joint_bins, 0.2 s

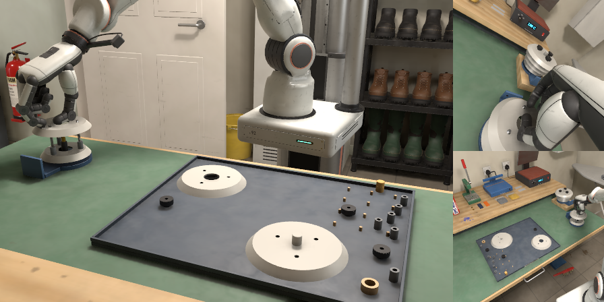R joints 35 22 99 37 26 -64, 667 -334 920, 12 -3 -99, 97 -23 12, 6, tips 25 46 155, 26 84 156, 9 61 103, -14 57 92, -31 56 83. Torso joints 440. Base. Camera 1359 528 1263, -81 -46 -36, -50 87 0

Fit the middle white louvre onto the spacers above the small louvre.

128 132 131 142 122 116 10 128 128 128 128 128 128 128 128 128 128 128 128 128 128 128 128 128 128 128
